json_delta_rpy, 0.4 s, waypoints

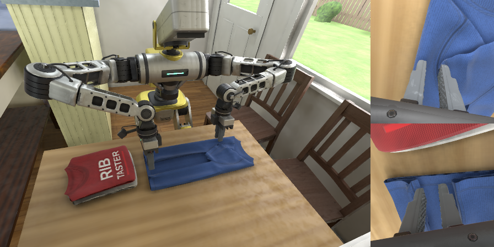R 384 -165 815, 32 0 -95, -95 0 -32, 18. L 319 151 822, 15 0 -99, 99 0 15, 18. Base. Camera 833 -240 1395, -71 31 -64, 33 94 9

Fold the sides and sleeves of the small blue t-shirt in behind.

{"right": {"position": {"x": 7.5, "y": -0.2, "z": 36.3}, "rotation": {"roll": 0.1, "pitch": 14.6, "yaw": 0.0}}, "left": {"position": {"x": 7.5, "y": 0.1, "z": 29.2}, "rotation": {"roll": 0.0, "pitch": 6.2, "yaw": 0.1}}, "base": {"forward": 0.1, "left": 0.0, "turn_left": 0.0}}
